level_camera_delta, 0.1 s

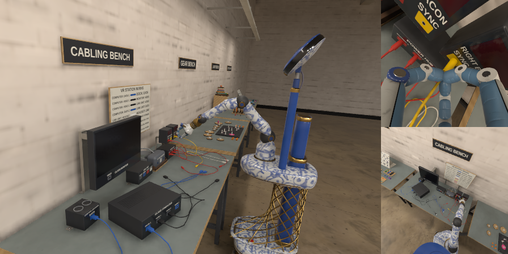R -69 538 1791, -71 67 20, 4 -25 97, 0, tips 0 -9 134, 5 3 132, -8 6 134. Base. Camera 702, 1 24 97, 100 -6 0

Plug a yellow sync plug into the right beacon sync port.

R501500500500500501527t500524477i474485469m529482464 B500500500
